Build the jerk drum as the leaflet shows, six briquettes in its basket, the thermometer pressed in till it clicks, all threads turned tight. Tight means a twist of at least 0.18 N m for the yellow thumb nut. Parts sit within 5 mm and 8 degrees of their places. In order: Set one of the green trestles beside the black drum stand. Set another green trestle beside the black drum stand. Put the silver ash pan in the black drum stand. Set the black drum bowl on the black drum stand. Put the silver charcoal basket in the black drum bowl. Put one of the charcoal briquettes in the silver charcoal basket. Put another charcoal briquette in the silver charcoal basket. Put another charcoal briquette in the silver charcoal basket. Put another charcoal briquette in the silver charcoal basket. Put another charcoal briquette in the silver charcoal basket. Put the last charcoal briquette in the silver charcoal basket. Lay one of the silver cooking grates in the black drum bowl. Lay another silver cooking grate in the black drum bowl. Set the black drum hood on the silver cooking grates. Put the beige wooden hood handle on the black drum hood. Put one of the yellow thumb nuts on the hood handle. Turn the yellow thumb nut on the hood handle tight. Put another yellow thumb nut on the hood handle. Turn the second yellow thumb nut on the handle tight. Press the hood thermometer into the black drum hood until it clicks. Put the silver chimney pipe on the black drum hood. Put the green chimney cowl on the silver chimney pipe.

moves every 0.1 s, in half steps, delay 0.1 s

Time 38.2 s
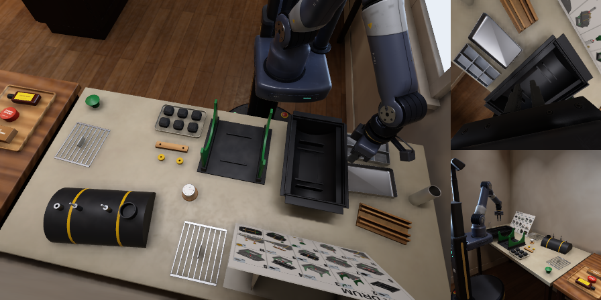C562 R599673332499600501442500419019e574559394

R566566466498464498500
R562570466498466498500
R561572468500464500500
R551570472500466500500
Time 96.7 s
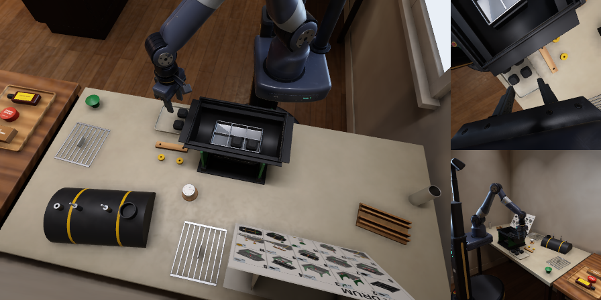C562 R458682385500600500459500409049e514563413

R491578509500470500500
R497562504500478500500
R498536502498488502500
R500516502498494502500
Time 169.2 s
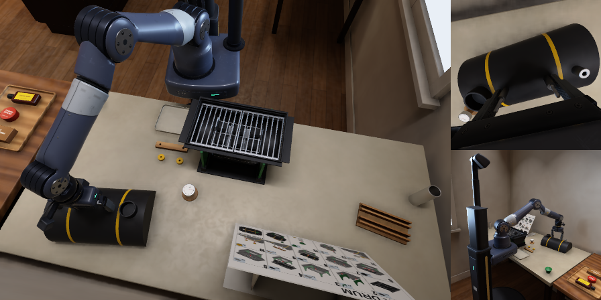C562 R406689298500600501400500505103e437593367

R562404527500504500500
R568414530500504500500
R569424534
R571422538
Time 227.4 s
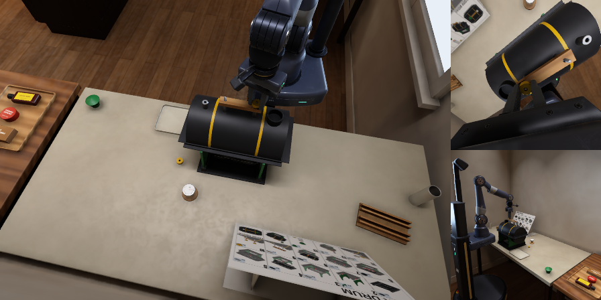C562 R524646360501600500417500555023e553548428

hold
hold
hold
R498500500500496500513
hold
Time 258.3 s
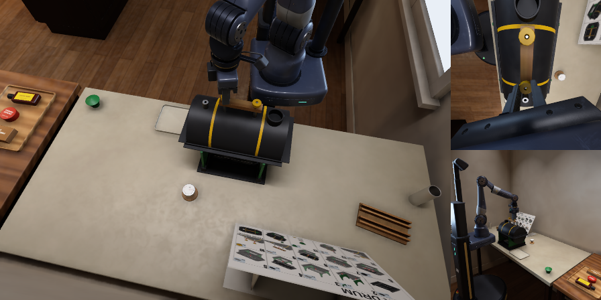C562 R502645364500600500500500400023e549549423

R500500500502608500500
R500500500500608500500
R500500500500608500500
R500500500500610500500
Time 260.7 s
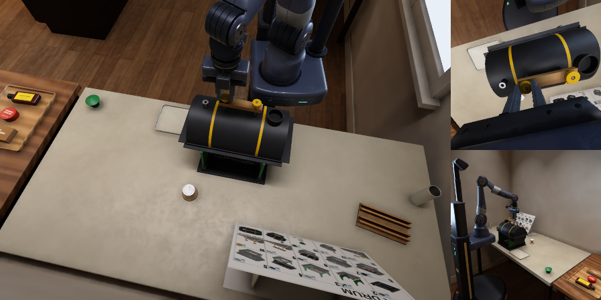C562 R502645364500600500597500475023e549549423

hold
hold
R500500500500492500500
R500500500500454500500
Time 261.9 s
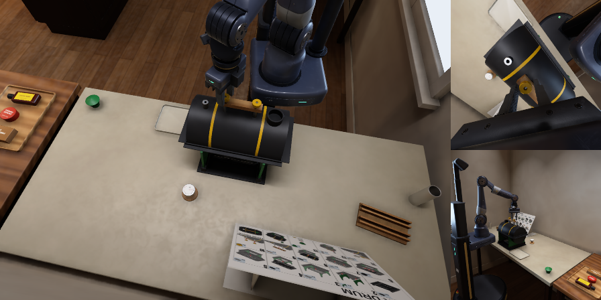C562 R502645364500600500550500586034e549549423

R498500502500390500500
R498500500502390500500
R500500500500392500500
R500500500500390500500
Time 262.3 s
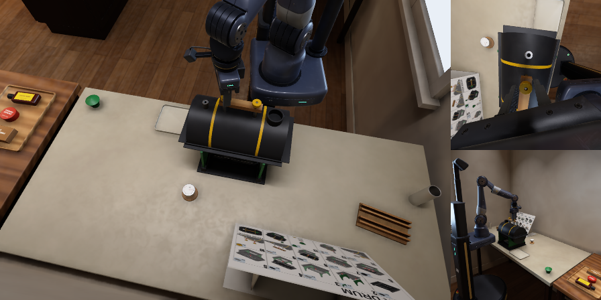C562 R502645364500600500470500596034e549549423

R500498502500390500500
R500498500500392500500
R500500500500392500500
R500500500500390500500
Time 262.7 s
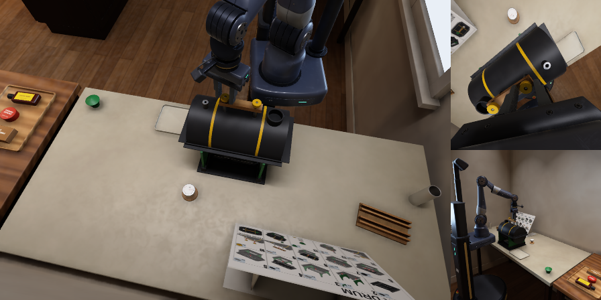C562 R502645364500600500410500543034e549549424

R500500500500390500500
R500500500500392500500
R500500500500392500500
R500500502500390500500
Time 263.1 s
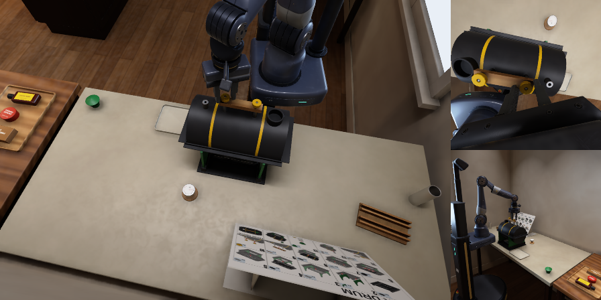C562 R502645364500600500407500462034e549549423

R500500502500392500500
R500500500500392500500
R500498500500392500500
R500498500500392500500
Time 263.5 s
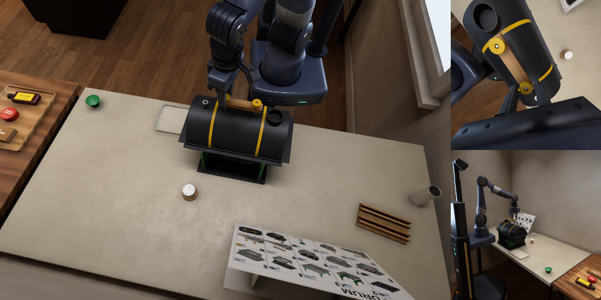C562 R502645364500600500465500406034e549549423

R498500500500390500500
R498500500500390500500
R500500500500398500500
R500500500500436500500
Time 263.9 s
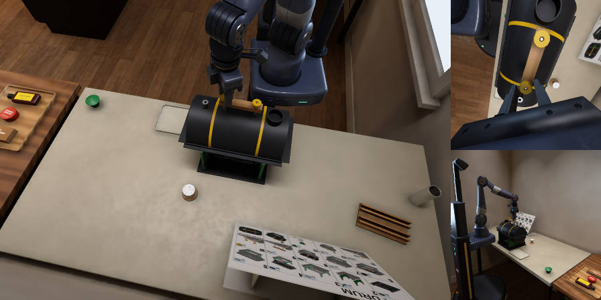C562 R502645364500600500545500411034e549549423

hold
hold
R500498502500500500478
hold
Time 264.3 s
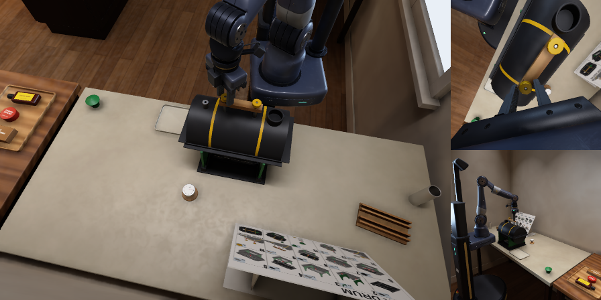C562 R502645364500600500560500420033e549549423

R500500500
hold
hold
hold
R500500500500544500500
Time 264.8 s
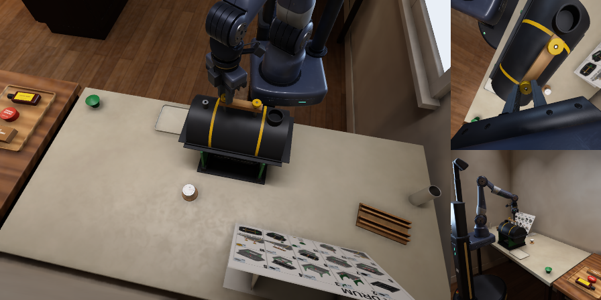C562 R502645364500600500561500421024e549549423

R500500500500590500500
R500500500500606500500
R500500500500606500500
R500500500500604500500
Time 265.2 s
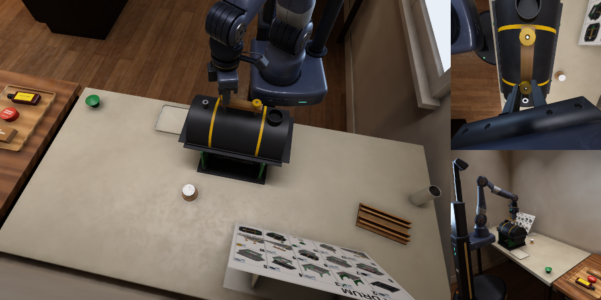C562 R502645364500600500502500400024e549549423

R500500500500606500500
R500500500500604500500
R500500500500606500500
R500500500500606500500
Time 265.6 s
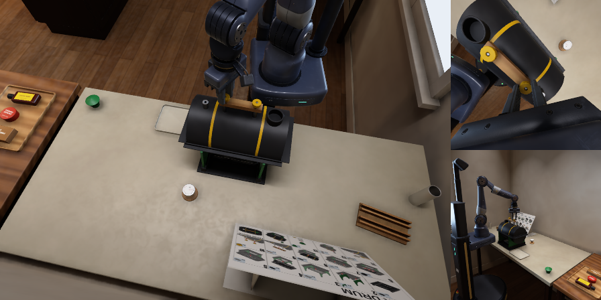C562 R502645364500600500429500429024e549549423

R500500500500604500500
R500500500500606500500
R500500502502606500500
R500500502502606500500
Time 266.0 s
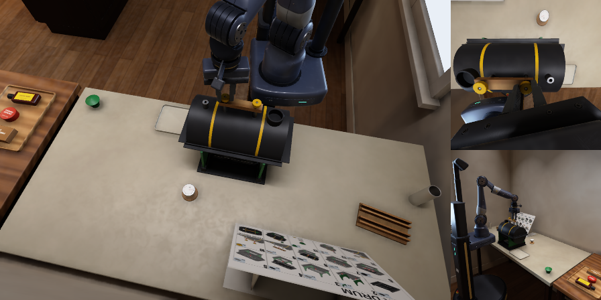C562 R502645364500600500400500501024e549549423

R500500502500606500500
R500500500500606500500
R500500500500606500500
R500500500500606500500
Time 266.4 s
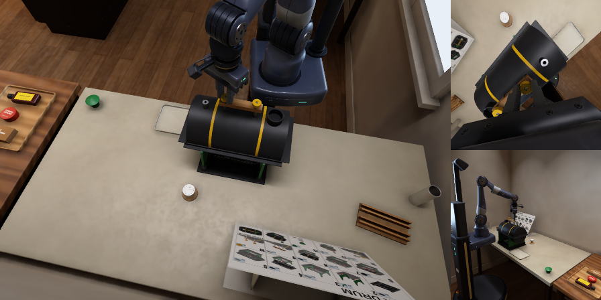C562 R502645364500600500431500573024e549549423

R500500500500606500500
R500500500500604500500
R500500500500602500500
R500500500500586500500
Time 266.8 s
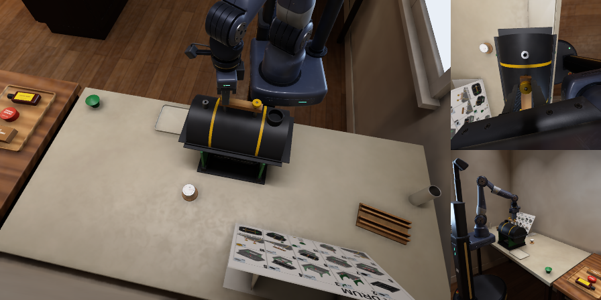C562 R502645364500600500504500600024e549549423

R500500500500566500500
R500500500500556500500
R500500500500556500500
R500500500500556500500
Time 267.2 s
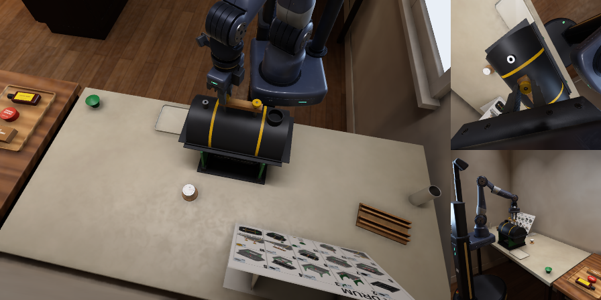C562 R502645364500600500552500586023e549549423

R500500500500554500500
R500500500500488500500
hold
hold
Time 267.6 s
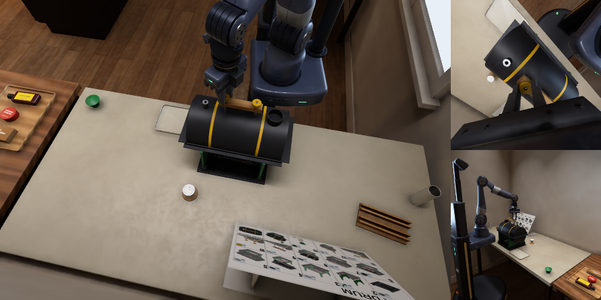C562 R502645364500600500562500579023e549549423

hold
hold
R500500500500498500513
hold
hold
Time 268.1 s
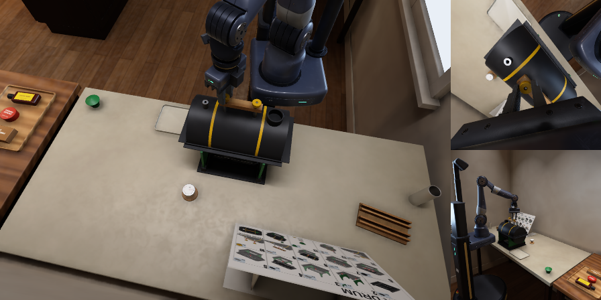C562 R502645364500600500561500579028e549549423

hold
R498494500
R498472498500498500500
R491450489500496500526
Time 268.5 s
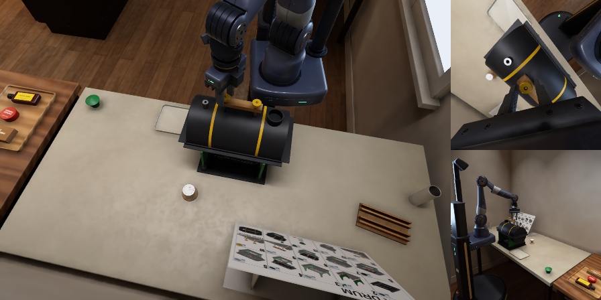C562 R502644364500600500561500580036e549549423

R473442463500494500500
R456454437500492500500
R450492422500490500500
R450526420500490500500
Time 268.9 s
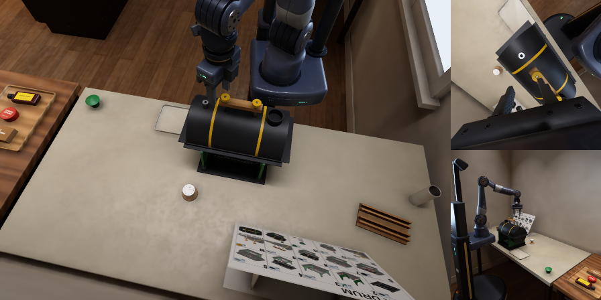C562 R496634356500600500557500582054e546549420

R454554423500492500500
R461570430500494500500
R466580438498496500500
R469588443498496500500
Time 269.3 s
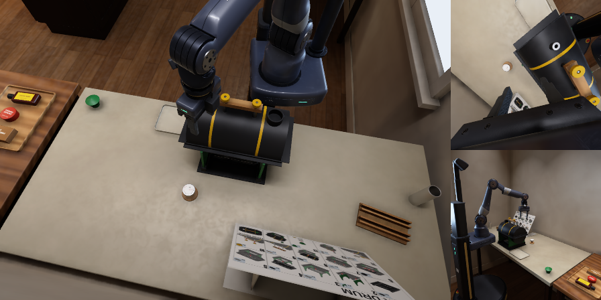C562 R486643340500600501552499586062e533555403

R472592451498494502500
R474594455498494502500
R477596461498494500500
R477600465500494500500
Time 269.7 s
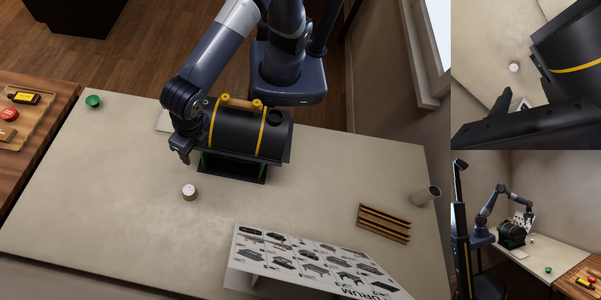C562 R480663328500600500548500588062e523565388

R478598468
R480596472498496500500
R483590478498494500500
R488576485
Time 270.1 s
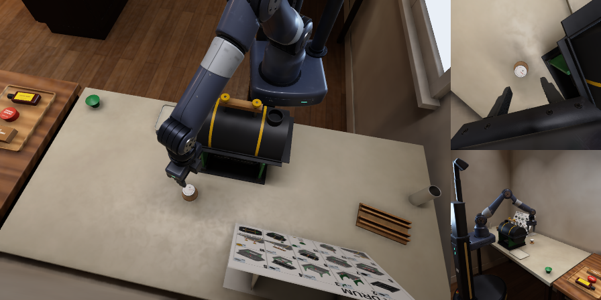C562 R475686320501600500545499589062e514578376

R493550493
R498526498
R500508500
hold
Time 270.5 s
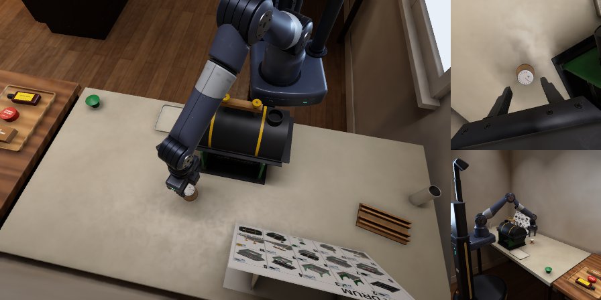C562 R473698318500600500544500590062e510585371

R502498502500498500500
hold
hold
hold
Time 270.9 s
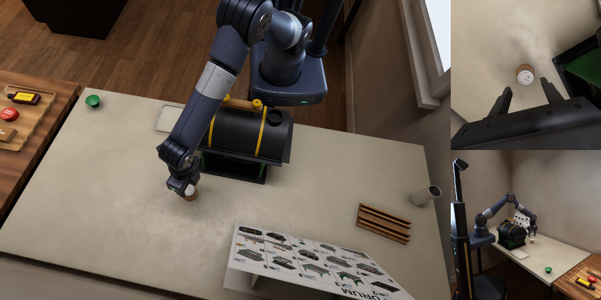C562 R473698318500600500543500590062e510586371

R500502502
R498518502500494502500
R496538502500486502500
R496548502500488500500
R498548502
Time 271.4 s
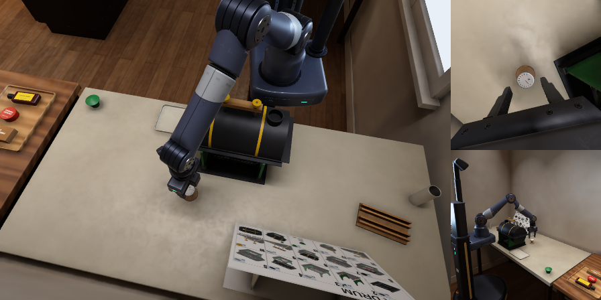C562 R473703318500600500538500592062e509588370

R500534500
R500518502
hold
hold
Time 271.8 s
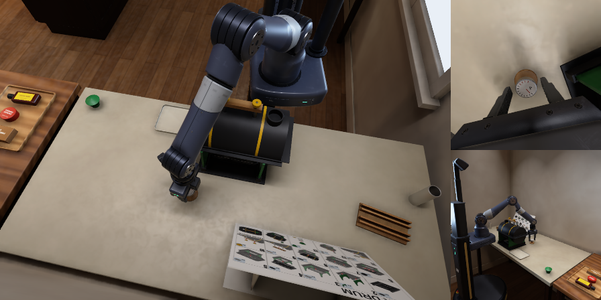C562 R472711318500600500536500593062e507593367

hold
hold
R502498502500500500460
R502498502500500500460
R500498500500500500460
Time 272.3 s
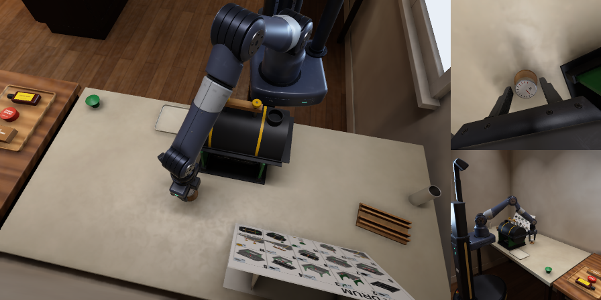C562 R472711318500600500536500593054e507593367

R500500500498500500460
R500500502498500500460
R502500502500500500490
R502496502500500500490
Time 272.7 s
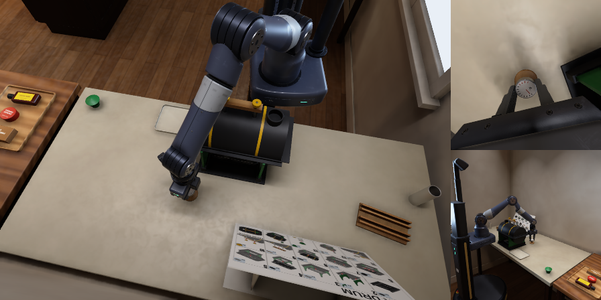C562 R472711318500600500536500593040e507593367

R500476502500500500490
R500452502
R502428504500496500500
R503414510500494500500
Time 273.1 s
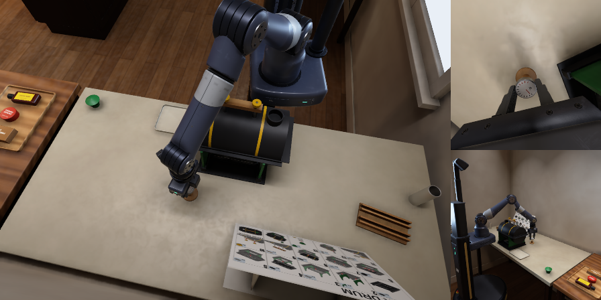C562 R472704318500600500536500593040e509590369

R504402518500494500500
R507398525500494500500
R508398529
R508400533502496500500
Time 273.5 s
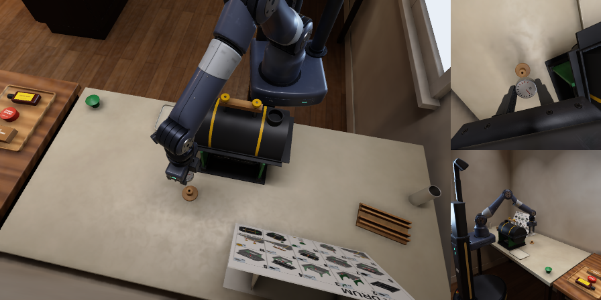C562 R474682322499600499531501595040e514577377

R508402535502496500500
R509404537500496500500
R511404541500496500500
R514404547
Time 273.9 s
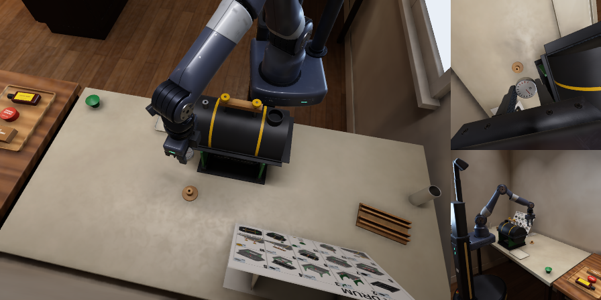C562 R475661330499600500529501596040e521565388

R515410553500496498500
R518418560
R523432574502496500500
R527448585502494500500
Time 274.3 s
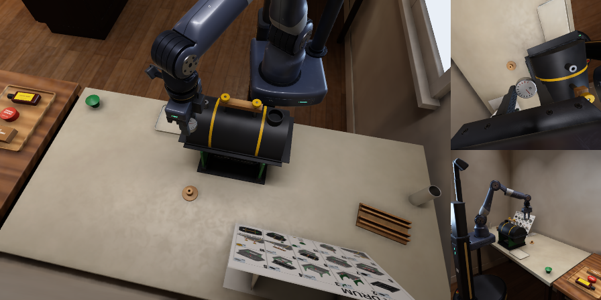C562 R479642342500600499526501597040e530556402

R529476591
R532500593500496500500
R528520577500494500500
R521530556
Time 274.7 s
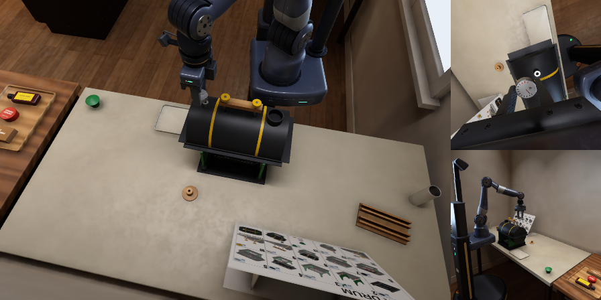C562 R486638362500600499522501597040e541550417

R512524529502498500500
R503512510
R500504502
hold
